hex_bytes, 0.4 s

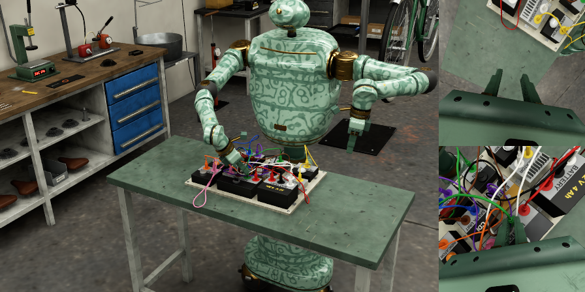R 56 926 1703, 54 82 19, 36 -1 -93, 11. L 425 788 1586, -16 99 4, 28 1 96, 40. Base. Camera 1877, -2 43 90, 100 5 0

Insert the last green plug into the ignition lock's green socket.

873742844800800800FF6800800800800800800A2E800800800
